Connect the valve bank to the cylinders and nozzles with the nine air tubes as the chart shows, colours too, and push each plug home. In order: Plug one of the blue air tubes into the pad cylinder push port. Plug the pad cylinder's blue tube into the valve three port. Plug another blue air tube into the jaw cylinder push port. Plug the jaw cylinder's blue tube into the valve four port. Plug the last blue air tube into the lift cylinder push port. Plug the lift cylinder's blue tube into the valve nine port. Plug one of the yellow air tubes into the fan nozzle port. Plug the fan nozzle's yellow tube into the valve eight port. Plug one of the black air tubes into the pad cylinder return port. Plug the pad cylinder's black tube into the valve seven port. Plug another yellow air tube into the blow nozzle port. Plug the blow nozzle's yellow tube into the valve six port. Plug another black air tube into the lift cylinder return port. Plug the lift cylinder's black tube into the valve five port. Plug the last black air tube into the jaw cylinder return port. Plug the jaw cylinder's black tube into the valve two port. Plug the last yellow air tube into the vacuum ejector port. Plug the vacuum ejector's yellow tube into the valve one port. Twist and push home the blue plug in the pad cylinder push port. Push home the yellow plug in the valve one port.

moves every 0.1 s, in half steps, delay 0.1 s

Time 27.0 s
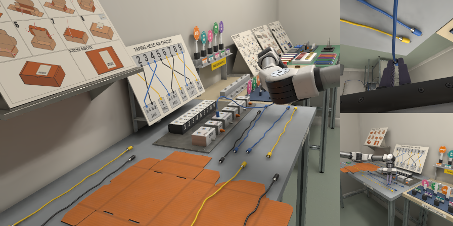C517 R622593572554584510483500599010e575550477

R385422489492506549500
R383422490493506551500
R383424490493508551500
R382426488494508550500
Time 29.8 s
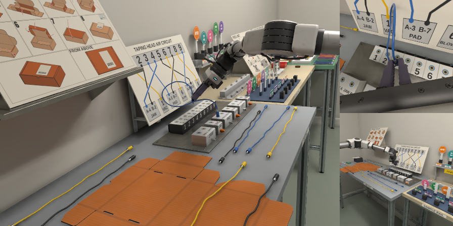C517 R511585558430571501501500600010e570524471

R460540498
R479550500
R493546500
R498538501
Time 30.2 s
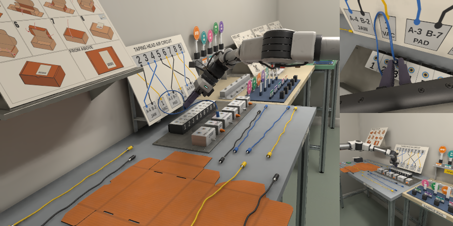C517 R506593558429571501501500600010e571530472

R500530500
R500530500
R500532500
R500532500
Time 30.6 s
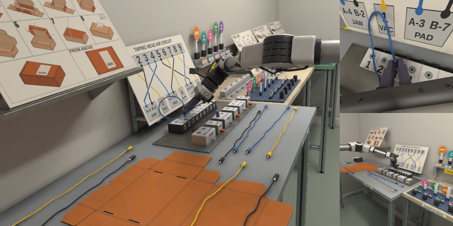C517 R506597558428570501501500600010e571532473

R500526500
R500524500
R500512500499500494500
R500500500
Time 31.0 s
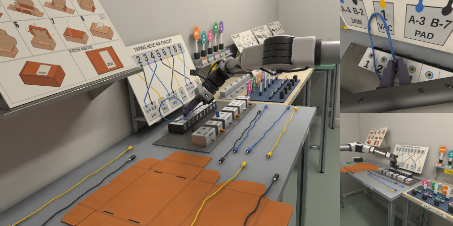C517 R506597558428569501501500600010e571532473

R500498500
hold
hold
hold
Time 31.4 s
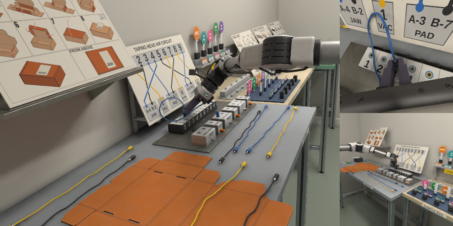C517 R506597558430571501501500600010e571532473

R500496500
hold
hold
R500496500500500500512
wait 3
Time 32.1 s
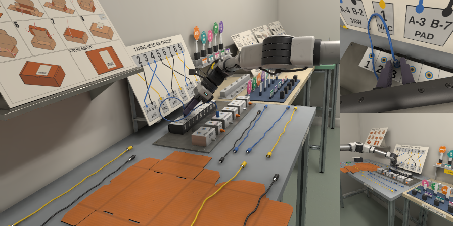C517 R506597558430571501501500600022e571532473

R504496500
R512488500
R526468501
R544444500500500496500
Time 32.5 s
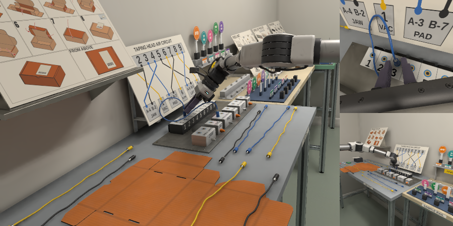C517 R509592558430571501501500600022e571530472

R557420499500500493500
R566402498499500491500
R570394496500504488500
R567396491498508485500
